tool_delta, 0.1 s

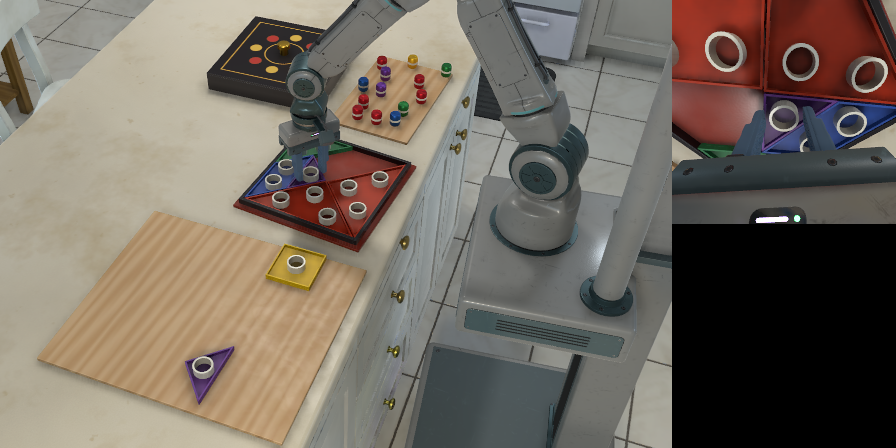R -51 1064 1259, 0 100 1, -88 1 -48, 42. Base. Camera 1096, 0 69 72, 100 0 0

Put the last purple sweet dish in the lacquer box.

R501500493 B500500500
